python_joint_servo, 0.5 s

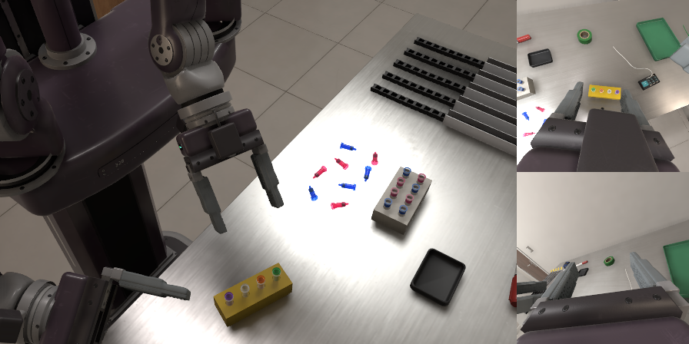R joints 52 -2 82 99 -77 -86 -159, 383 -249 180, 90 43 -7, 38 -86 -35, 94. L joints -53 -19 61 113 55 -26 -34, 341 -55 170, 65 -27 -71, -44 -90 -5, 71. Torso joints 751. Camera 597 -361 717, -39 51 -76, 80 60 -1
right.servo_j([0.903, -0.035, 1.425, 1.736, -1.345, -1.496, -2.772])
right.gripper.move(0.094)
left.servo_j([-0.926, -0.330, 1.064, 1.968, 0.953, -0.448, -0.589])
left.gripper.move(0.071)
torso.move(0.751)

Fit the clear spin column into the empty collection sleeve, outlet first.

finish()
